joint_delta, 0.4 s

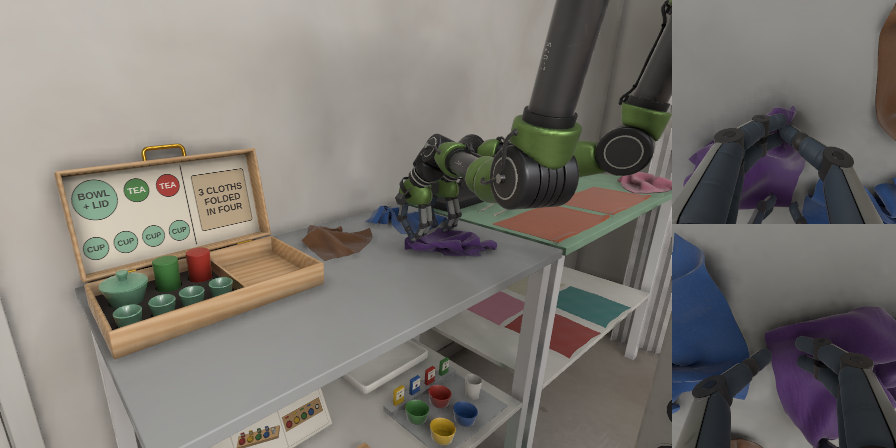R joints -16 5 86 -14 -52 -157, 553 -110 882, 1 0 -100, -100 4 -1, 26, tips 0 -22 146, 12 21 147, -12 21 147. L joints -27 4 89 -25 -61 -139, 518 46 898, 1 0 -100, 99 15 1, 0, tips 0 4 145, 12 -6 146, -12 -7 147. Torso joints 768. Base. Camera -204 841 1290, 76 -57 -32, -60 -80 -1

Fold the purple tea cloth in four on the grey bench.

R501505478501512502499t500500500i500500499m500500500 L500500500500500500501t500477486i500518491m500518491 B500500500
